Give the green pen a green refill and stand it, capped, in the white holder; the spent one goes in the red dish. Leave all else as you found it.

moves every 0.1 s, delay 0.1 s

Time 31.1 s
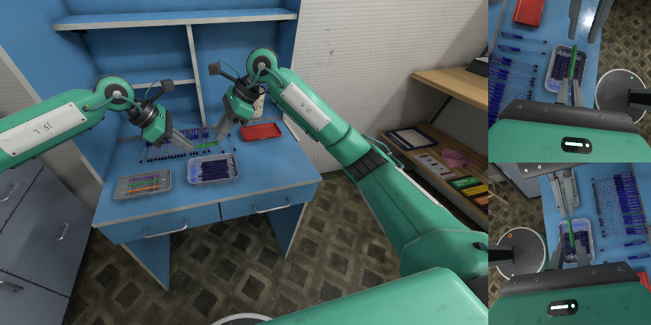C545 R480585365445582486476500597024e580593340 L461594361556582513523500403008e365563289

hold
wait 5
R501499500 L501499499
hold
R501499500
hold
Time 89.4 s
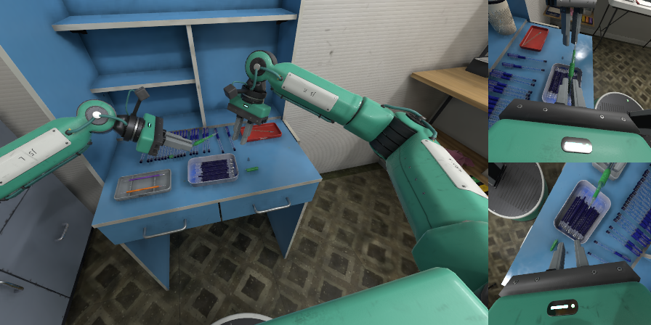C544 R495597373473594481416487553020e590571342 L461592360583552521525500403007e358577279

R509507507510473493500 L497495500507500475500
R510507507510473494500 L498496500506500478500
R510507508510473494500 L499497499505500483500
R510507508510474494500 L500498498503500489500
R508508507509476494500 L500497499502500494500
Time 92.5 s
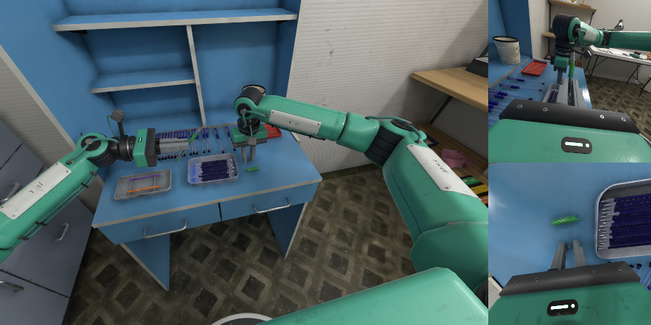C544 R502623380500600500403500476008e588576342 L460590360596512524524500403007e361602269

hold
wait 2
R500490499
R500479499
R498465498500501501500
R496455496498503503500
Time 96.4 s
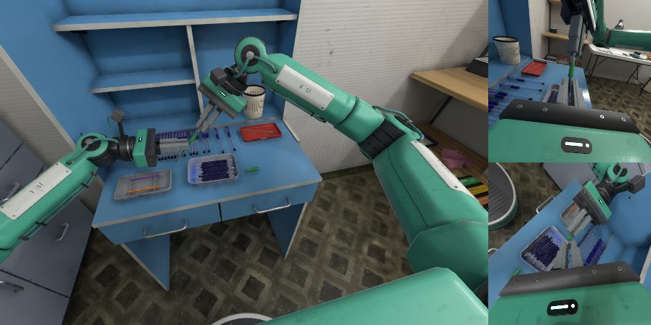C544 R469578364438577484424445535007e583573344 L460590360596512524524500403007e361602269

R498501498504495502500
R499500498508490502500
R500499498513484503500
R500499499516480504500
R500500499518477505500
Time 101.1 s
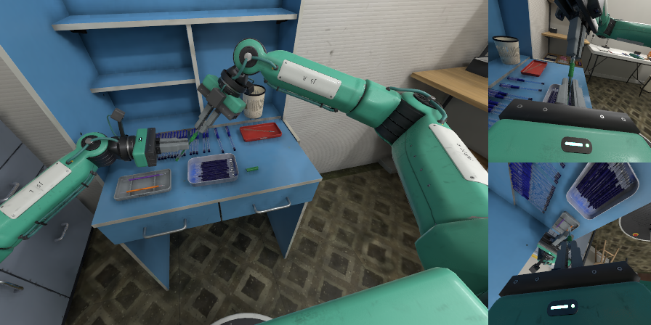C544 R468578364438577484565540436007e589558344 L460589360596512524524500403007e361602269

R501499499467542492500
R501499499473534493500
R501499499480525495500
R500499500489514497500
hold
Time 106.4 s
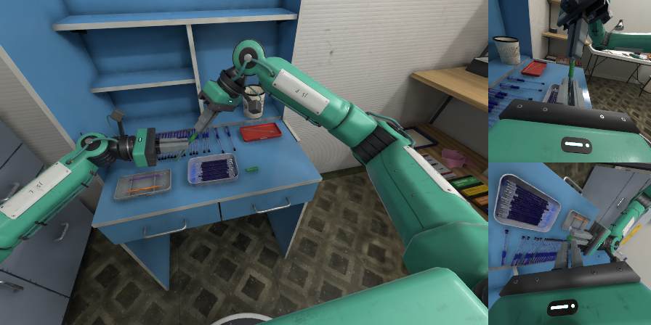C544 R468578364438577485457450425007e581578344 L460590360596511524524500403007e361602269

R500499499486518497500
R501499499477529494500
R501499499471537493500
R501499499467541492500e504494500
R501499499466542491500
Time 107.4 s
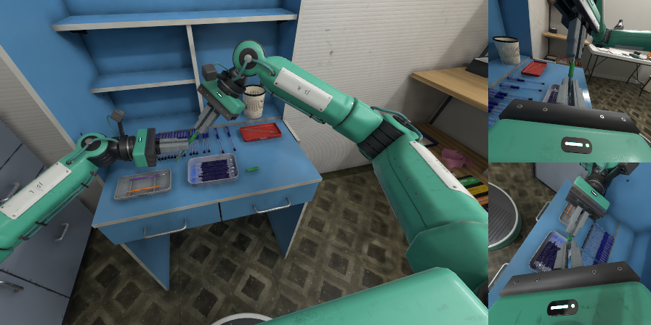C544 R468579364438576484439465571007e584573344 L460590360596511524524500403007e361602269

R500499499466543491500
R500499499467542492500
R501499499467542492500
R501499500467542491500
R501499500466543491500e504490500
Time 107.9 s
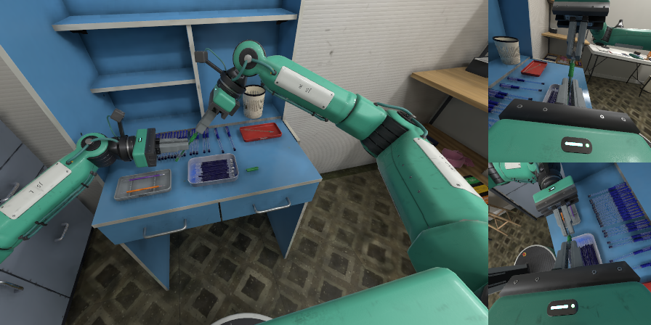C544 R468579364438576484506525596007e585570344 L460590360596512524524500403007e361602269

R500499499466543491500
R501499499467543491500
R501499499467542491500
R501499500467542491500
R501499500467542491500
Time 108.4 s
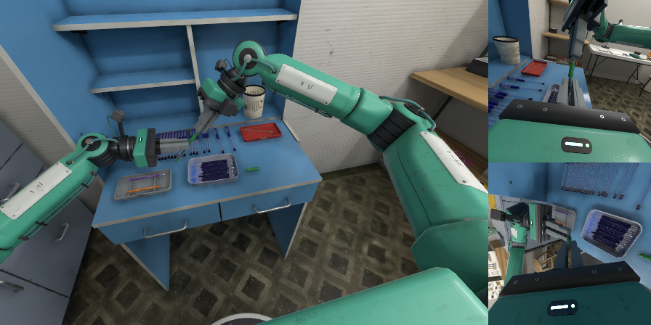C544 R468579364438576484569564535007e587565344 L460590360596512524524500403007e361602269

R501499500467542491500
R501499499467543491500
R501499499466543491500
R501499499467542491500
R501499500467542491500
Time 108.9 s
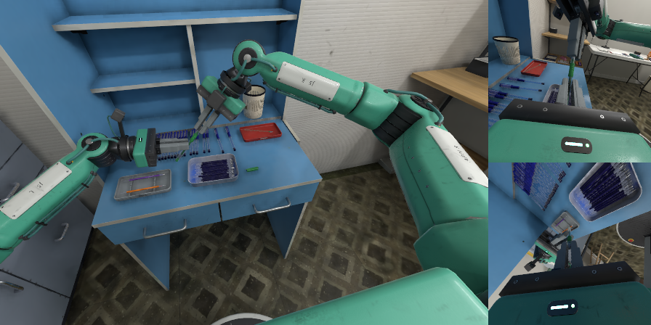C544 R468579364438576484569544443007e588561344 L461590360596512524524500403007e361602269

R501498500467542491500e502487499 Le501501501
R501499500468541492500
R501499499473534493500
R501499499480525495500
R501499500490513497500
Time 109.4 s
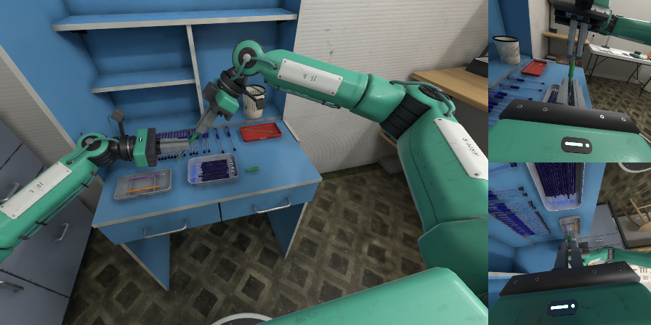C544 R468579364438576484523498403007e589556343 L461590360596512524524500403007e361602269

R501499500497505499500
hold
R501499499
R501499499501499500510
R501499499500499500508
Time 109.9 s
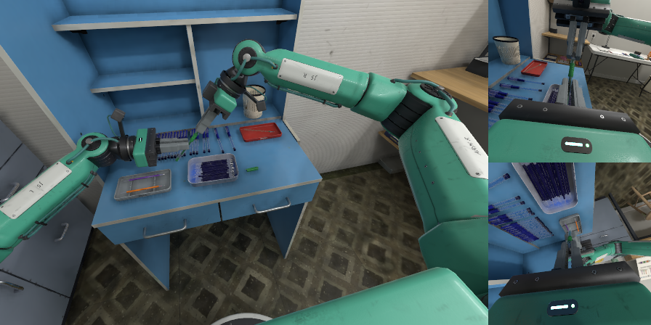C544 R468578364437576484515492401010e589555343 L461590360596512524524500403007e361602269

R501499499500500500500
hold
R500499499502499500500
R500499499507491502500
R500499499514482504500
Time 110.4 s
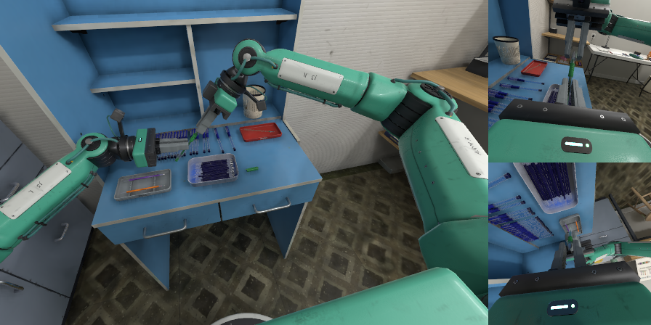C544 R468578364438577485517494402015e589555343 L460590360596512524524500403007e361602269

R501500499523471506500
R500499499530463508500
R500499499533459508500
R500499499534458509500
R500499499534458509500
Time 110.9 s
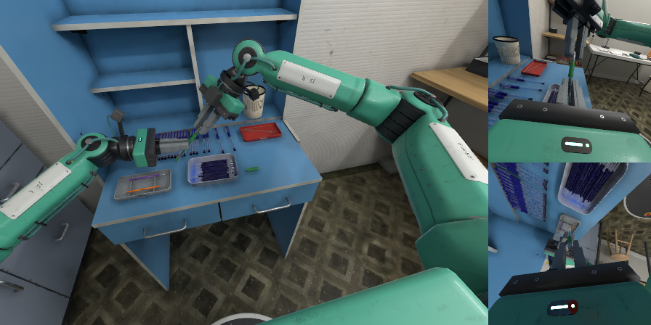C544 R468578364438577484565540436015e588559344 L460590360596512524524500403007e361602269

R501500499534458509500
R500498499534458509500
R501499499534458509500
R501499499534458509500
R500499499534458509500
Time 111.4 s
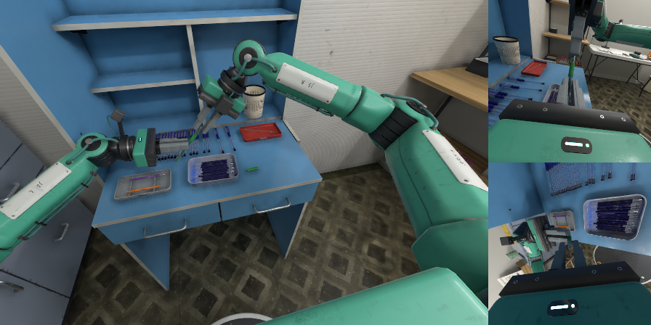C544 R468578364437576484568564536015e587566344 L460590360596512524524500403007e361602269

R500499499534458508500
R500499499534458508500
R500500499534458509500
R500499499534458509500
R501499499534457509500
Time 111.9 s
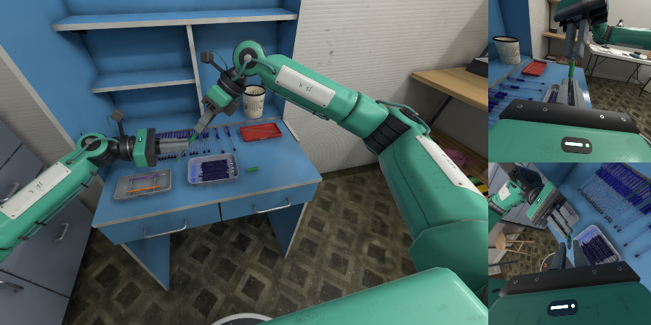C544 R468579364437576485514531594015e585569344 L460590360596512524524500403007e361602269

R500499499534457509500
R501499499534458508500
R501499499534458508500
R500499499534458509500
R500500499533458509500
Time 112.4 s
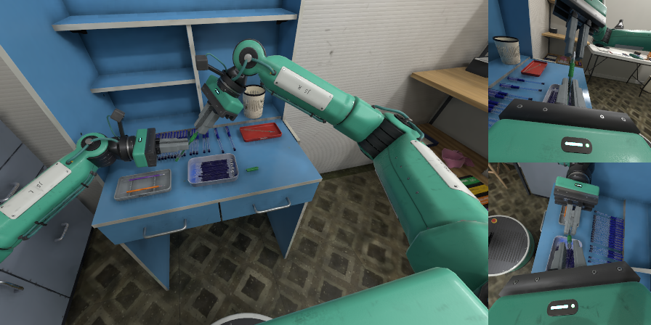C544 R468578364438577485443469577015e584573344 L460590360596512524524500403007e361602269

R500499499533458508500
R500499499534458508500
R500499499534458509500
R501499499534458509500
R501499499534457509500
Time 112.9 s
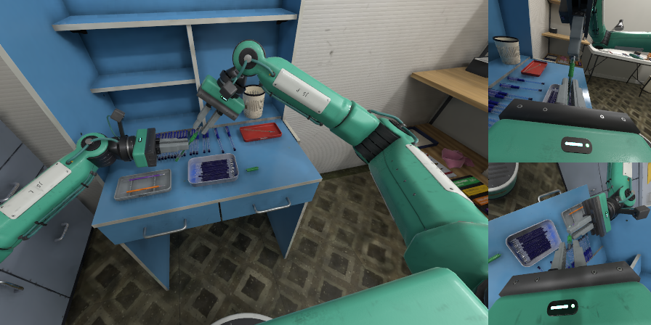C544 R468578364437576485426435481015e582577344 L460590360596512524524500403007e361602269

R501499499533459508500
R500499499527466507500
R500499499520476505500
R500499499511487502500
hold
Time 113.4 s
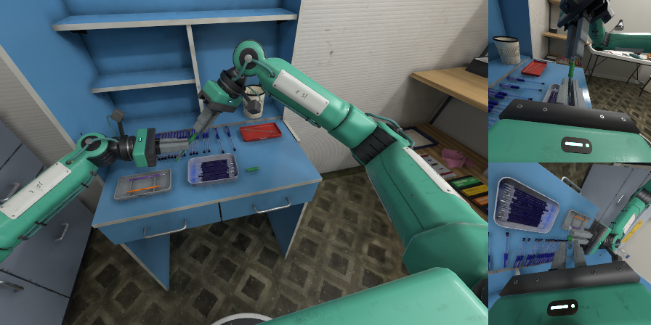C544 R468578364437576485457450425015e581578344 L460590360596512524524500403007e361602269

hold
hold
R501500499500500500485
hold
hold
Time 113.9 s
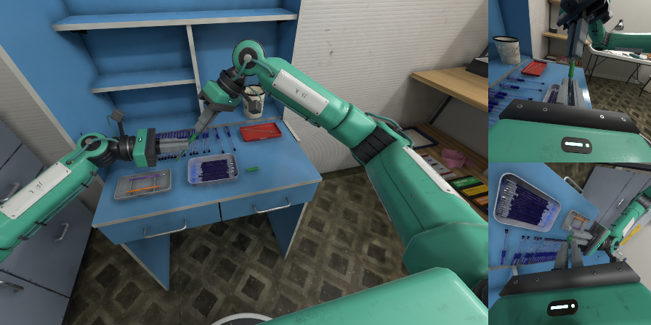C544 R468578364438577485458451423007e581578344 L460590360596512524524500403007e361602269

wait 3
R501499499496504499500
R501499499490513498500e502497500
R500499499482523495500
R500499499474533493500
R500499499468540492500
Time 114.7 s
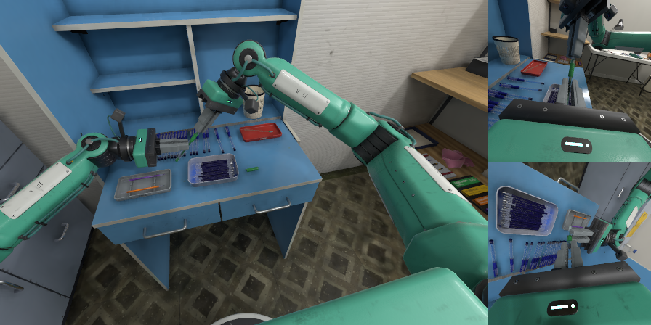C544 R468579364438577484440441446007e581577344 L460590360596512524524500403007e361602269

R501499499466543492500
R501499499467542492500
R501499499466542492500
R501499499471536493500
R500499499480525495500
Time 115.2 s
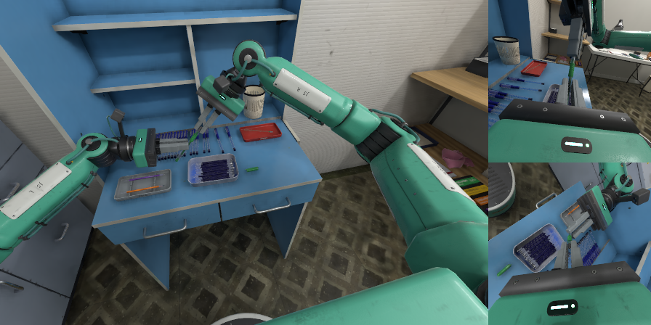C544 R468579364437576484425446538007e583575344 L460590360596512524524500403007e361602269

R500499499487517496500
R500499499489514497500
R501499499489514497500
R501499499489514497500
R501499499484520496500
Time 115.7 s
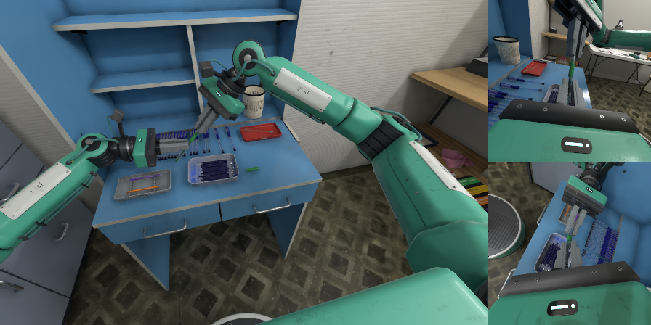C544 R468579364438577484439465571007e583573344 L460590360596511524524500403007e361602269

R500499499476531494500e501493501
R500499499469539492500
R500499499467542492500
R501499499467542492500
R501499499467542492500
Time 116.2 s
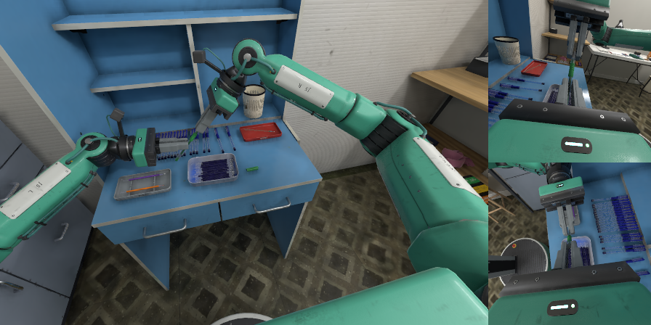C544 R468578364438577484484507598007e584570344 L460589360596511524524500403007e361602269

R501499500466543491500
R501499500467542491500
R501499500467542491500
R501499499467543491500
R501499499467543491500
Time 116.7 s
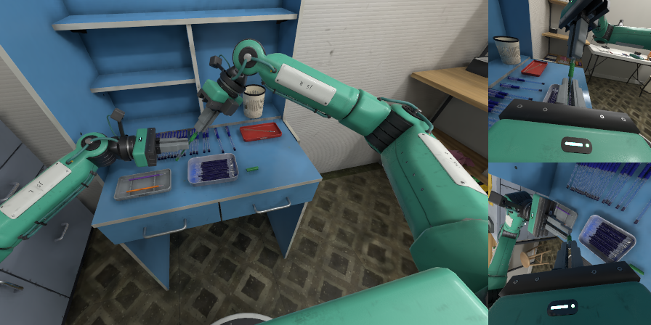C544 R468578364438576484555557561007e586567344 L460589360596512524525500403007e361602269

R501499500467542491500e502490500
R501499500467542491500
R501499500466543491500
R501499500472536493500
R501499500480526495500
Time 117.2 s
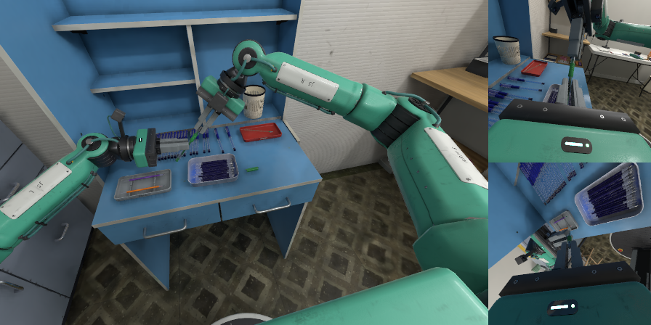C544 R468579364438576484577556469007e587562344 L461590360596512524525500403007e361602269

R501499500486518496500
R501499499489514497500
R501499499489514497500
R501499500489514497500
R501499500484520496500
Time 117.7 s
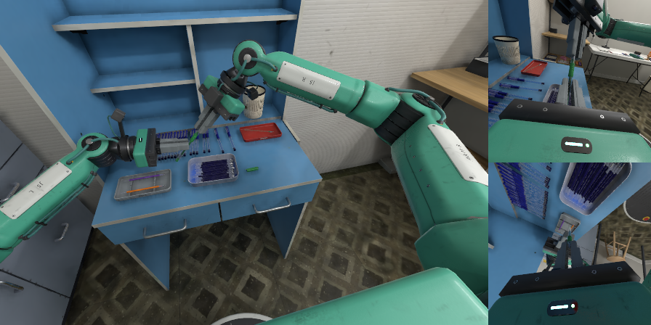C544 R468579364437576484562536430007e588560344 L461590360596512524524500403007e361602269

R500499499501499500500 L500499499500500500500
hold
hold
hold
hold
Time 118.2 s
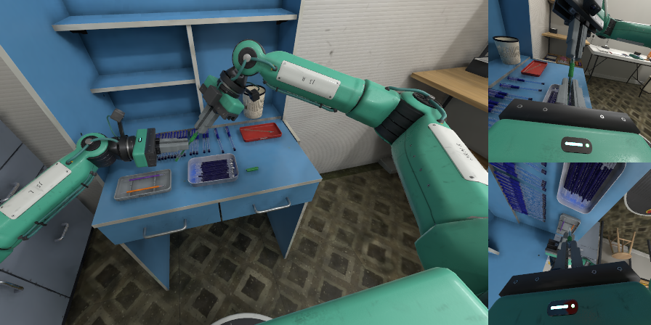C544 R468579364438577484559533426007e588560344 L460590360596511524525500403008e361602269

R501499499494507499500
R501499499487516497500
R501499499479527495500
R500499499474533493500
R500499499506492502500
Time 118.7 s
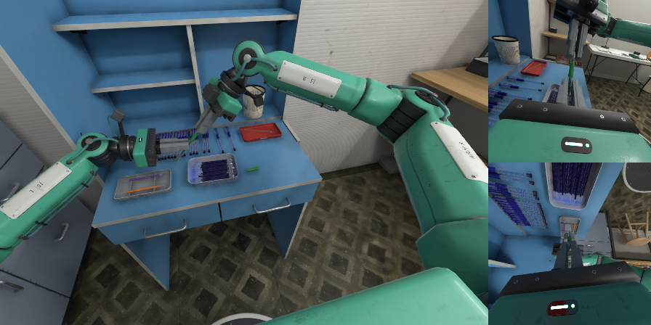C544 R468579364437576485537512408007e589559344 L460590360596512524524499403008e361602269

hold
hold
hold
R501499499
R501499499500500500517
hold
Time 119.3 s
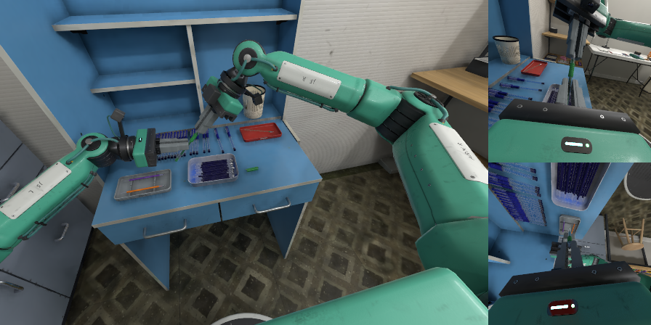C544 R468579364437576484549523416007e589559344 L460590360596512524525500403008e361602269

hold
hold
R501498499
R504495500
R508490501502497500500
R511486502509490502500
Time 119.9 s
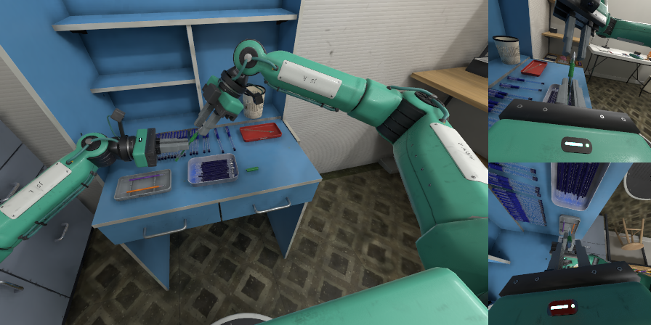C545 R469578364437576484549523416024e589559343 L460590360596512524524500403008e361602269

R514487502516480504500
R517493503525469506500
R520501503531461507500
R522510502533458507500
R525516502534457507500
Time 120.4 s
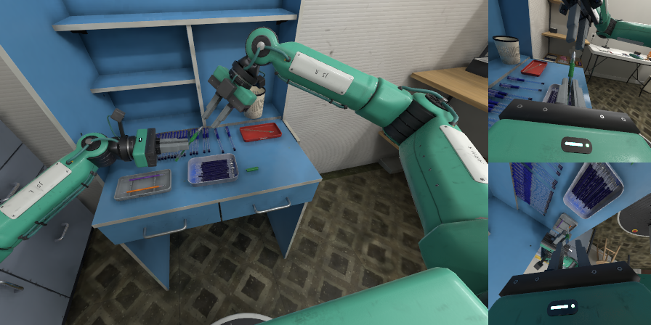C544 R477575366438577484576554464024e595562341 L460590360596512524524500403008e361602269

R529520503534457507500
R532522503533457506500 L501499499500500501500
R533523503533456506500 L501500499499500505500
R534524503533455506500 L502501499497500510500
R534525503532455506500 L502501499496500515500
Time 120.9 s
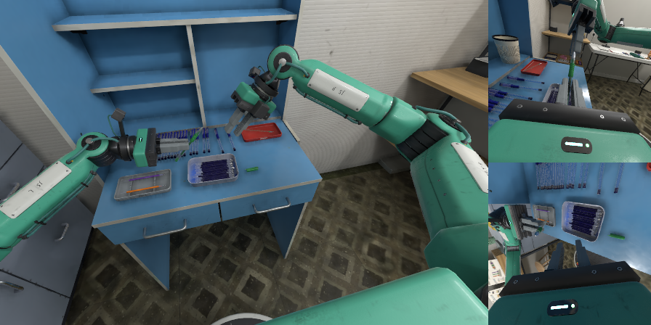C544 R491585367441579485565558549024e604570337 L461590360596514524524500403008e360600269

R533525503532455506500 L503502499495501520500
R530528503532455506500 L503503499494501524500
R526530503530457506500 L502503499493500527500
R518531501523466505500 L501503499492500528500
R511530500516476503500e507511492 L500502500493500528500
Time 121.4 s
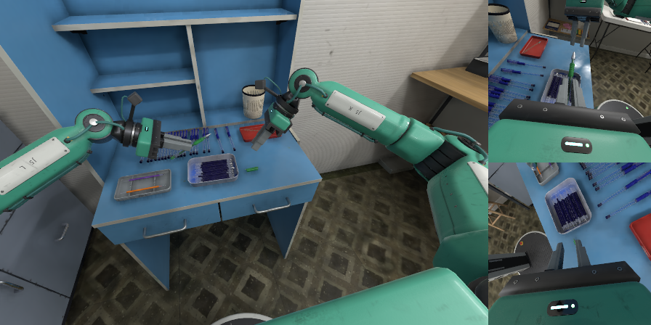C544 R508601370444582486491511599024e615580327 L462592360582554520524500403008e359576280

R505527500509487501500e502508496 L500502500494500525500
R501521500e501508497 L500501499495500521500
R500515499e499506499 L499501498496500515500
R500510499 L499499498497500510500
R500504499
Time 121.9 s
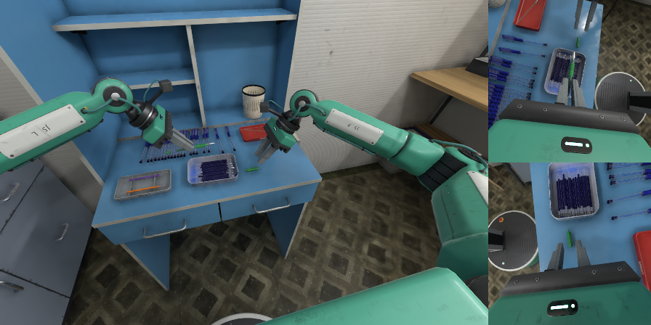C545 R510612370445582486475500597024e616583325 L461594361557581514524500403008e364563288

hold
L500500499500500500500
hold
L500499499
hold
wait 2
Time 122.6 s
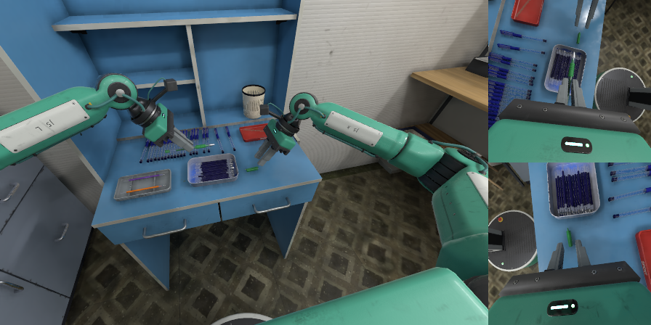C545 R510614370445582486475500597024e617584325 L461594361554583513524499403008e365561290

hold
R499499499
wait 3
R494504498
R489509496
R487514495500499501500
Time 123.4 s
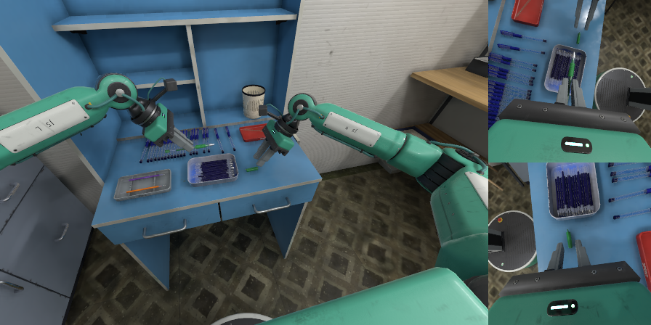C544 R508616369445582486475500597024e615585326 L461594361554583513524499403008e365561290

R489515496
R492513497500500500500
R494509498
R497505498
hold
